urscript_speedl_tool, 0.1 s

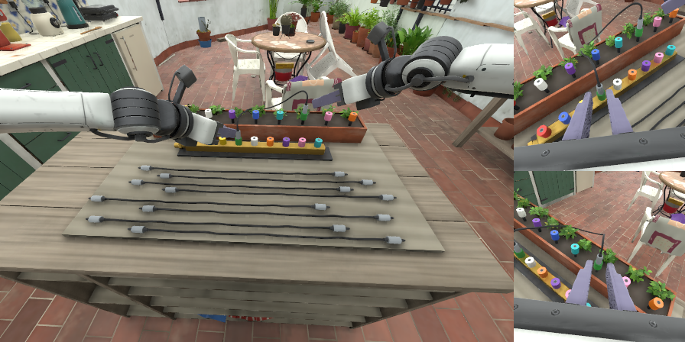R 184 258 526, -37 59 72, 88 -2 47, 25. L -84 309 454, 40 60 70, 86 3 -51, 25. Base. Head 0 46. Camera 433, 0 72 70, 100 0 0

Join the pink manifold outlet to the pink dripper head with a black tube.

speedl(in_tool([-0.040, -0.016, -0.158, 0.08, -0.52, -0.43]), a=5) # right
rq_move(204) # right
speedl(in_tool([-0.045, -0.032, -0.081, -0.08, -0.50, 0.41]), a=5) # left
rq_move(204) # left
set_base([0.000, 0.000, 0.00])
set_head([0.00, 0.00])
